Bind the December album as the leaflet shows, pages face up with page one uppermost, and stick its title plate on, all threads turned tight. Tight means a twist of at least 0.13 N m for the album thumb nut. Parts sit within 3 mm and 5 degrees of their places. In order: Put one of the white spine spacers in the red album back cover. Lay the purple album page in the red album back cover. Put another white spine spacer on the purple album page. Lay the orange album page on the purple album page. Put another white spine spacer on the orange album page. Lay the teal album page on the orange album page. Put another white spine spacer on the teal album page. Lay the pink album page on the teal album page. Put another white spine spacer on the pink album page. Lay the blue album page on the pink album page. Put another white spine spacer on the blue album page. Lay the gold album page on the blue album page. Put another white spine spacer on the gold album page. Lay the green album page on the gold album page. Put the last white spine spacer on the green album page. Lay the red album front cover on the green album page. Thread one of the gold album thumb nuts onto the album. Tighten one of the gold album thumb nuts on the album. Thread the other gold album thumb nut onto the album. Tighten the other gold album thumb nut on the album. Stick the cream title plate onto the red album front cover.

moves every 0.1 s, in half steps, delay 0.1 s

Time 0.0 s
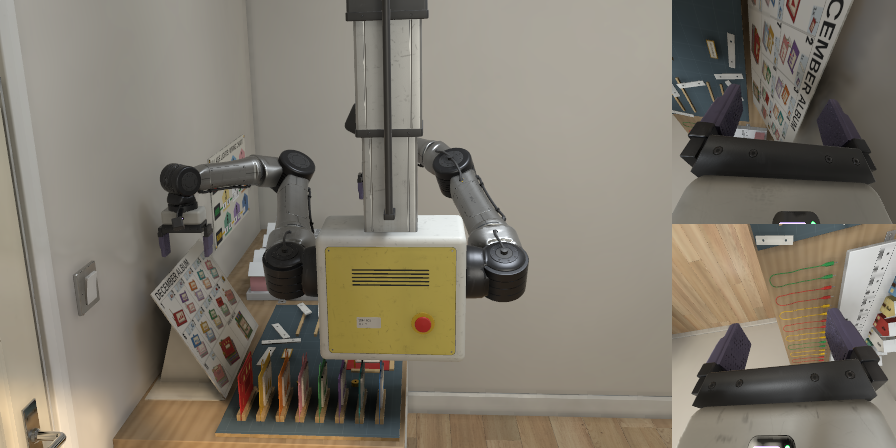C515 R530626775500600500401500512094e575595708 L408632671500600500401500512094e470596723

hold
R500498500 L500498500
R500492500e500492500 L500492500e500492500
R500482500e500482500 L500482500e500482500
R500472500e500470500 L500472500e500472500
R500464500e500464500 L500464500e500464500
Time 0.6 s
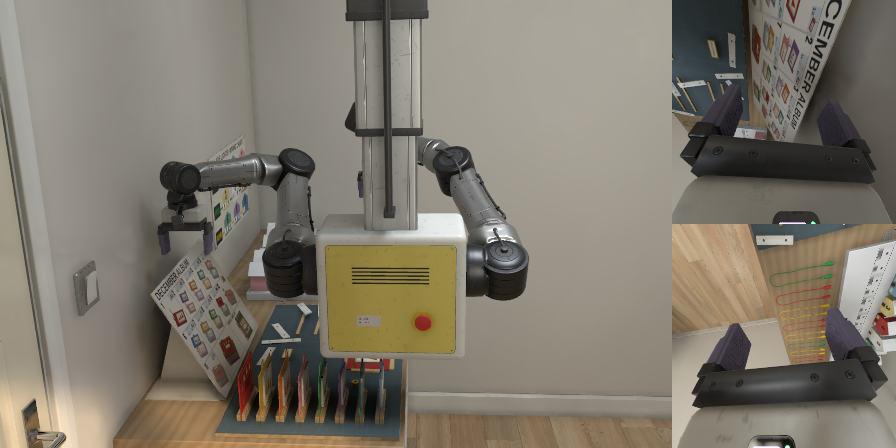C515 R530624775500600500401500512094e575592708 L408629671500600500401500512094e470592723

R500456500e497460499 L500456500e500458500
R498450501e494458499 L500450500e502454499
R498448501e494456499 L500448500e502452499
R500450500e497454499 L500450500e500452500
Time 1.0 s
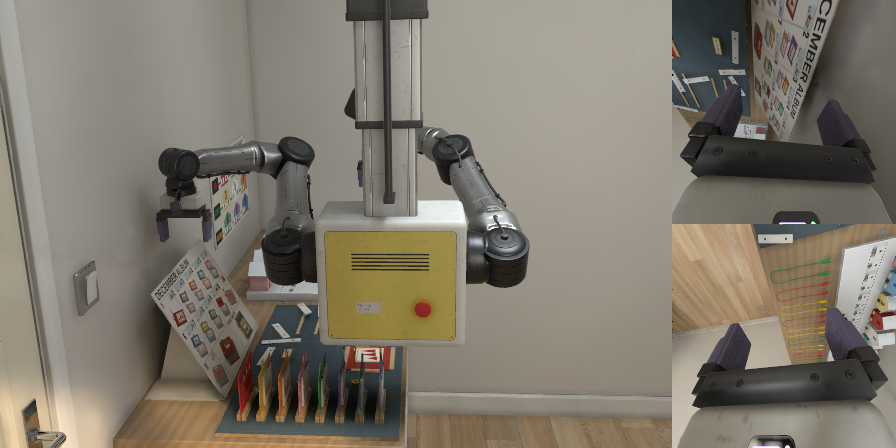C515 R530614775500600500401500512094e574583708 L408620671500600500401500512094e470583723

R502456499e502454499 L500456500e500456500
R502458499e500456500 L500458500e500458500
R500460500e500460500 L500460500e500460500
R498462501e501460502 L500462500e500460500
